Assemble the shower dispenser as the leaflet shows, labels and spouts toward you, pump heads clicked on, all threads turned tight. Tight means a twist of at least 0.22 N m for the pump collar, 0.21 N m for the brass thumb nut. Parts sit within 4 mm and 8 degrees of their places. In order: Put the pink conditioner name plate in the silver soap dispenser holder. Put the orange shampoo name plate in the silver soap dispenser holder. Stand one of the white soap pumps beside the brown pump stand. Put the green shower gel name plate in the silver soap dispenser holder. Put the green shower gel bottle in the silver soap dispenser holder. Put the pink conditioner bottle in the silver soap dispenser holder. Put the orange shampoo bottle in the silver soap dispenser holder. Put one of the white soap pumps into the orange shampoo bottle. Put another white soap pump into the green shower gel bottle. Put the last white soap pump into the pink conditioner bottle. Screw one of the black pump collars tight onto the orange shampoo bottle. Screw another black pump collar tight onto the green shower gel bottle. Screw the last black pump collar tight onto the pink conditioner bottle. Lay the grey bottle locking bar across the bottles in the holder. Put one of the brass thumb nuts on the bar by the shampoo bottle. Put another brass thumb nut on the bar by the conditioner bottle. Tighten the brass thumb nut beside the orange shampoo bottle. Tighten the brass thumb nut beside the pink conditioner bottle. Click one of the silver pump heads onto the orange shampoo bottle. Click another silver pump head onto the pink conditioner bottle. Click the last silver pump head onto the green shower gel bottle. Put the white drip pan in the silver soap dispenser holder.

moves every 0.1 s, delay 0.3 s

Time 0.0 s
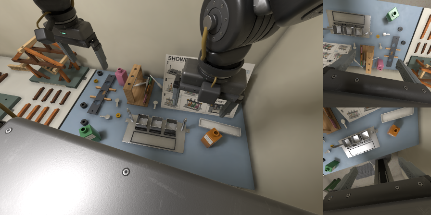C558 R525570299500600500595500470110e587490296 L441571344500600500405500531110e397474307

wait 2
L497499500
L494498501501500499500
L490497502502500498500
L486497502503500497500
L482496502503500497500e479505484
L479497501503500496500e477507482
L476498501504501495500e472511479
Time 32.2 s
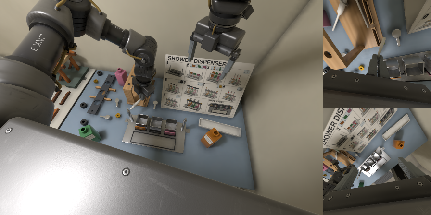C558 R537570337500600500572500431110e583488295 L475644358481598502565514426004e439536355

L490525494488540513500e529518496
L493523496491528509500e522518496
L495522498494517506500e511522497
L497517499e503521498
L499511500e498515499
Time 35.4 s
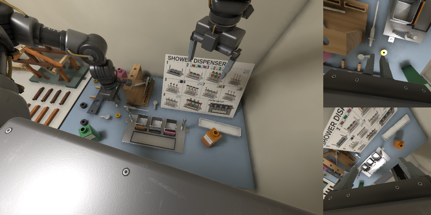C558 R537570337500600500572500431110e583488295 L445638351500600500480500402015e394537344

hold
L500500500
hold
hold
B501500503
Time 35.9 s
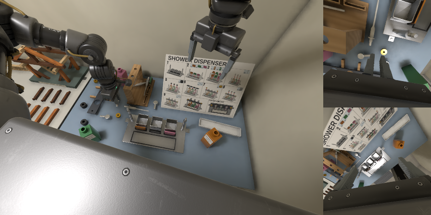C558 R537570337500600500572500431110e583488295 L445638351500600500480500402015e394537344

B502500512
B504500526
B506500541
R497500501 L497501500 B508500554
B510501563
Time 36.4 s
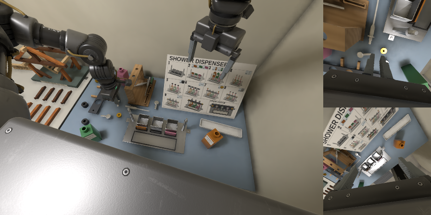C558 R537570337500600500572500431110e584488294 L445638351500600500480500402015e395537345

R498500500 B511501571
R499500500 B512501575
L500499499 B512501577
B512501577
B511501574
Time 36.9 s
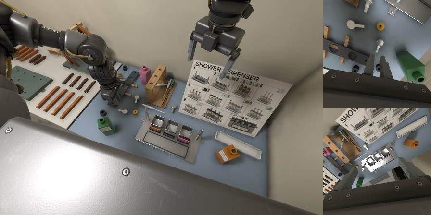C558 R537570337500600500572500431110e585488292 L445639351500600500480500402015e397537346

B510501568
B509501559
B508501549
L502499500 B506500536
R502500499 B503500522
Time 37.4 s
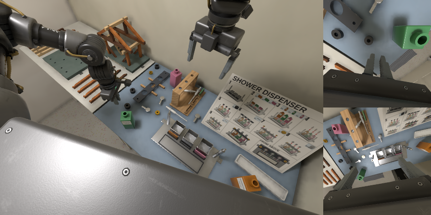C558 R537570337500600500572500431110e585488293 L445639351500600500480500402015e396537345

L502500500
R503499498 L502500499
R502499498
L501499500
hold
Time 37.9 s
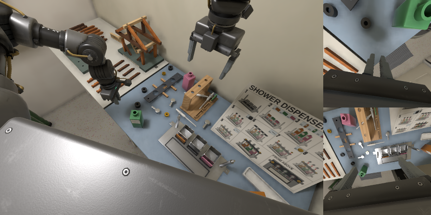C558 R537570337500600500572500431110e583488295 L445639351500600500480500402015e394537343

hold
hold
hold
R502502500500501500460
R508513505500508500460
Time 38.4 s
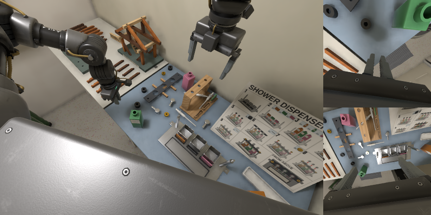C558 R537570337500600500572500431110e584488295 L445639351500600500480500402015e394537344

R515527511500516500460
R522540517500523500465
R527547521500528500500
R530552522500531500500
R530553522500531500500
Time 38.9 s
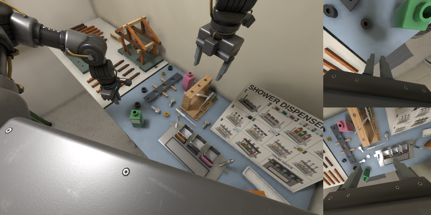C558 R542578340500600500561500421077e586492298 L445638351500600500480500402015e394537344

R530553522501531500500
R529553522501531500500
R530553522501532500500
R530553523501532500500
R530553523501532500500
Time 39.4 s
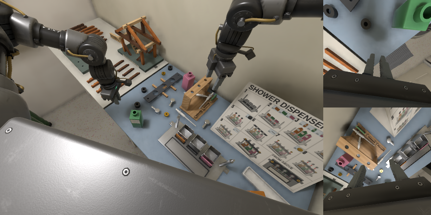C558 R557605351500600500510500400064e594512306 L445638351500600500480500402015e394537344

R530553523500531500500
R528551522501530500500
R527549521501529500500
R522543517501525500500
R515534513501518500500
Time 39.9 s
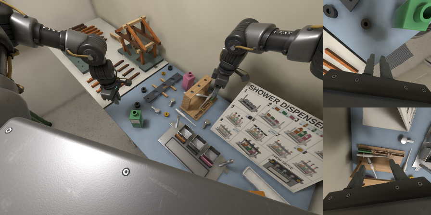C558 R572633362500600499455499411064e596536311 L445638351500600500480500402015e394537344

R508519507501509499500
R502506503
hold
hold
R500508501
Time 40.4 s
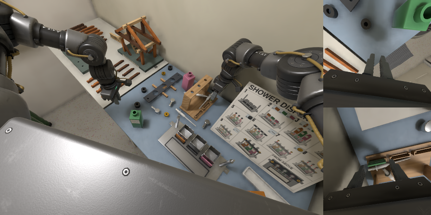C558 R581650369500600500428500431064e589555313 L445639351500600500480500402015e394537344

R500516502
R500518501
R500513501
R500507500
hold
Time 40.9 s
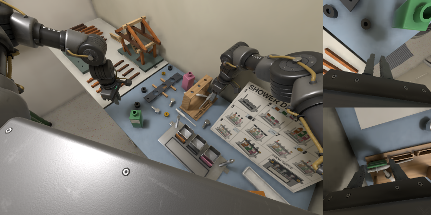C558 R581654369500600500428500430064e587557313 L445639351500600500480500402015e394537344

hold
R500500500500500500496
hold
hold
R500500499500500500496
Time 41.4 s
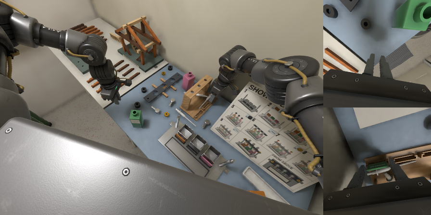C558 R581657369500600500428500430064e585560313 L445638351500600500480500402015e394537344

hold
R500500500500500501496
hold
R500500500500500500496
hold
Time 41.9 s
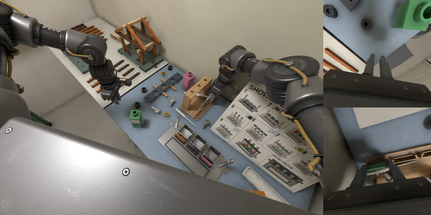C558 R581657369500600500428500430056e585560313 L445639351500600500480500402015e394537344

hold
R500483498500501500500 L510494492500499500540
R498467494500504500500 L522487483500497500540
R490458480500513500500 L532480475500496500540
R482460464499522500500 L536477470500495500539
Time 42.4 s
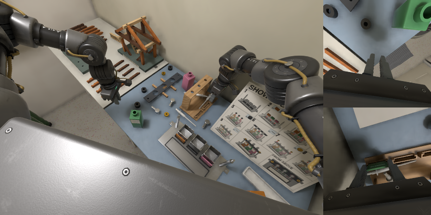C558 R581657369500600500428500430055e585560313 L445638351500600500480500402015e394537344

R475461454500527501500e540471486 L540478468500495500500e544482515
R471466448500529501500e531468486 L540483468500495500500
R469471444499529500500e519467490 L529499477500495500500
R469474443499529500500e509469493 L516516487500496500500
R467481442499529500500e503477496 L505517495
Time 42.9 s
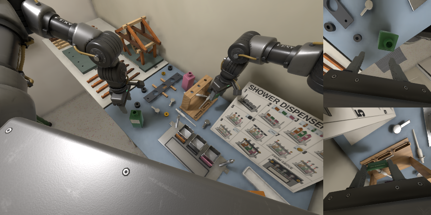C558 R572637354500600501410501457055e603546309 L463629337500600500488500401066e408531350

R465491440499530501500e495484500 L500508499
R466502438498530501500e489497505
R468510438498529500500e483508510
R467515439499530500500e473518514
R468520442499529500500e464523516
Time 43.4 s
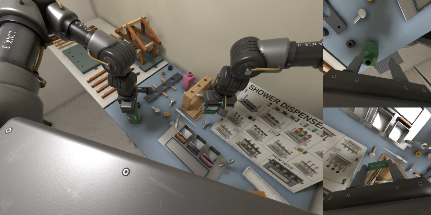C558 R556627325500600502400500508055e608532305 L469632332500600500492500400066e422533353

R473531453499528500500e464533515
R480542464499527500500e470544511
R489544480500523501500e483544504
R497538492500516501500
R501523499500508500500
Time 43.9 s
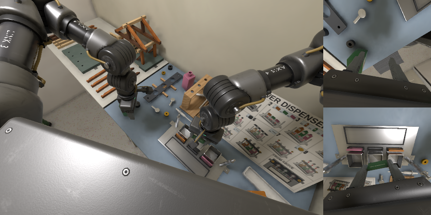C558 R540637297501600500417500556055e594540312 L469631332500600500492500400066e421532353

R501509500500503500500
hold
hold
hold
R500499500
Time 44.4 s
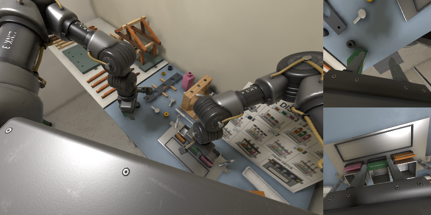C558 R538651293500600500430500572055e589557312 L469633332500600500492500400066e421533353

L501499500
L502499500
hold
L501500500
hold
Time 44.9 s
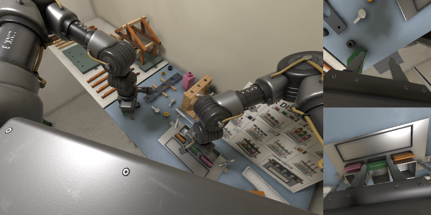C558 R538651293500600500430500571055e589557312 L469632332500600500492500400066e421533353

hold
R499501500505500504500 L490494511
R498501501508500507500 L479488523
R499503500506500506500 L469485534
R500504500 L465488537
R502503501 L472503530
R503501501 L483518518
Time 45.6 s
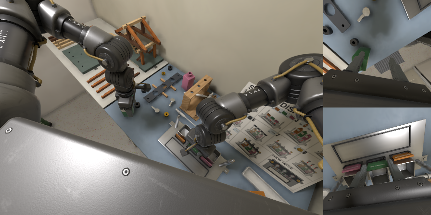C558 R538652294495600506430492571055e592558311 L465630337500600500492500400066e415531352

R505500499 L494517507
R506501497500499499500 L500507502
R504503498497499496500 L501500499500500500500
R501505501494500493500
R499508501494501493500
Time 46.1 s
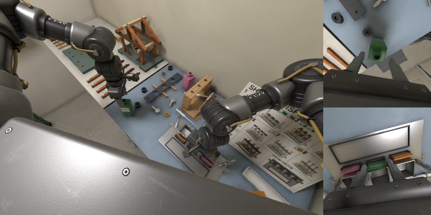C558 R539653293493599508430489571055e596560310 L454632349500600500492500400066e402533347

R499510501
R499509500
R500506500500500500500
R500503500
R500501500 L500500500
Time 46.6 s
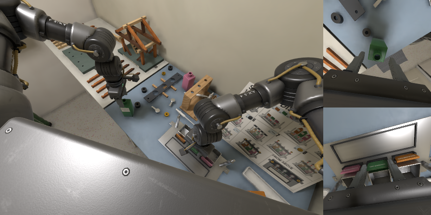C558 R539656293500600501430500572055e591561311 L454633349500600500492500400066e402534347

hold
hold
L500514500500499500500
L499527499500498500500e506515504
L499532499e505520504
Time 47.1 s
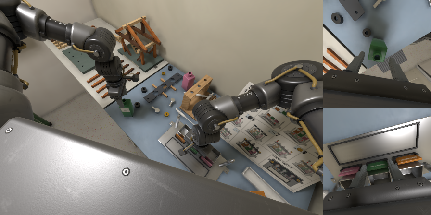C558 R539657294500600501430500572055e590562311 L454632349500600500492500400066e401534347

L500528500500499500500e503518503
L500522500e503516502
L500515500e501510501
L500508499e500505500
hold
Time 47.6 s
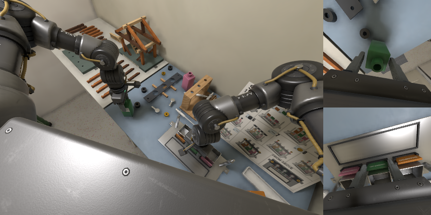C558 R539657293500600501430500572055e590562311 L454644349500600500494500400066e403541348

hold
hold
L500500500500500500497
hold
hold
L500499500500500500497
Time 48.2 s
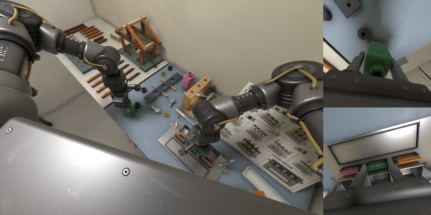C558 R539658294500600501430500572055e590562311 L454648349500600500494500400066e404544349

hold
L500500500500500500497
hold
L500500500500500500497
hold
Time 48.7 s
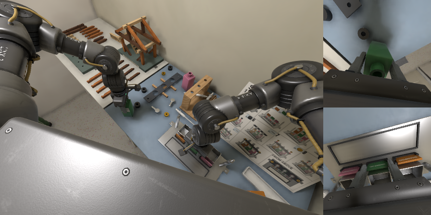C558 R539657294500600501430500572055e590562311 L454648349500600500494500400060e404544349

L501499500500500500497
hold
L500500500500500500497
hold
hold
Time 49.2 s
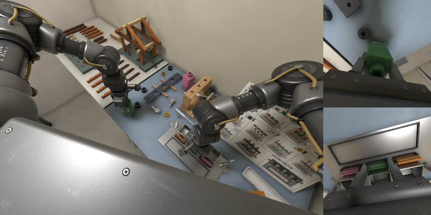C558 R539657294500600501430500572055e590562311 L454648349500600500494500400052e404544349

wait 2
R500500500500500500510 L503485496500501500500
R500500500500500500507 L509472490500503500497
L522471475500506500500
R501497499 L533480460500510500500
R501483500 L541487452500512500500e553492516
R503467502 L542491451500512500500e566494515
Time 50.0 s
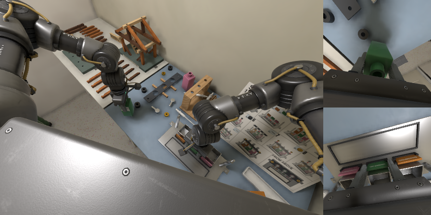C558 R539658293500600501430500571061e590562311 L456643347500600500493500400051e404540349

R514456509 L542492450500512500500e576497511
R527453517 L543491449500512500500e584496505
R540457524 L546491453499511500500e586496496
R547462529 L551491459499511500500e582494489
R550466532 L557491469499512500500e574492483
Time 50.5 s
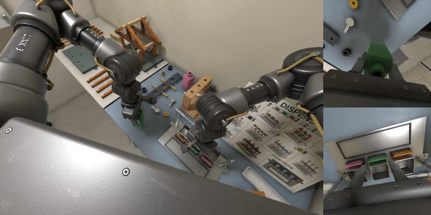C558 R541646295500600501430500571062e593551312 L475635324500600500473501404051e433536355

R550467532 L562491480500512500500
R549468532 L564492489500512500500
R546469531e530473471 L564492494500512500500
R539474526e516470478 L564492496500512500500
R530480520e509474484 L565492497500512499500
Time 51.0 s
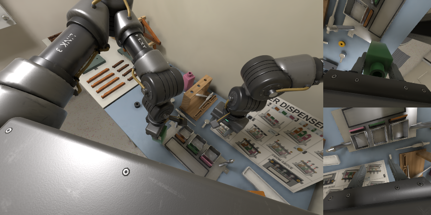C558 R564626310500600501430500571062e618531299 L502631305499600500453500412051e473532349

R517488511 L563496497500512499500
R506496504 L557502497500511499500
L538514498500508499500
L518522500500505499500
L504518501500503499500
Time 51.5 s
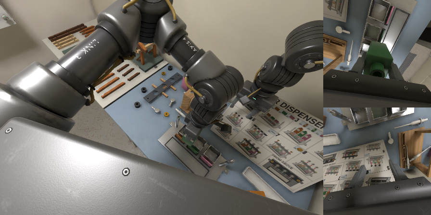C558 R583614321500600501430500571062e627519288 L536627302499600500435500424051e495530337

hold
hold
hold
hold
hold
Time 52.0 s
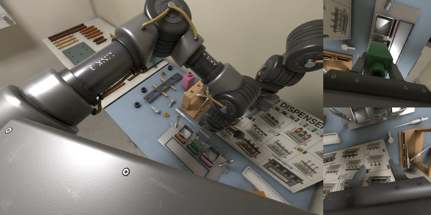C558 R583614321500600501430500571062e627519288 L546634301500600500428500430051e503536332

L499503500
L499505500500500501500
L499506500
L500507500
L500511500
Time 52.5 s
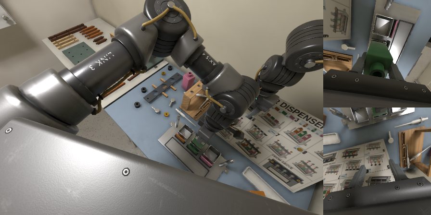C558 R583614321500600501430500571062e627519288 L546634301500600500429500430051e502536332

L500514500
L500516500
L500517500
L500515500e500518501
L499512500e498518502
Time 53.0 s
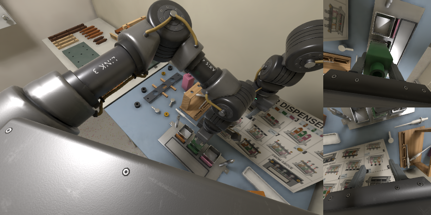C558 R583614321500600501430500571062e627519288 L546640301499600500428499430051e503540332

L499507500e497512502
hold
hold
hold
L500501500500500500508
